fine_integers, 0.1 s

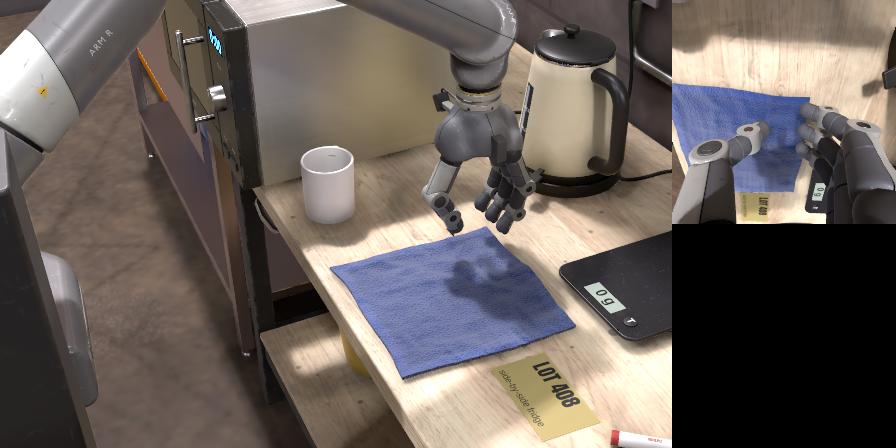R 220 -648 967, 0 -1 -100, 9 -100 1, 37, tips 0 -31 176, 30 29 178, 0 29 178, -30 29 178. Camera -773 -164 1729, 79 -22 -58, -31 -95 -5
21994,-64782,96735,31289,1336,41,3703,0,-3129,17601,3034,2905,17830,0,2905,17830,-3034,2904,17829

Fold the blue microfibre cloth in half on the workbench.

21785,-66412,95513,31225,788,-2,3722,0,-3120,17610,3034,2950,17766,0,2950,17766,-3034,2950,17766
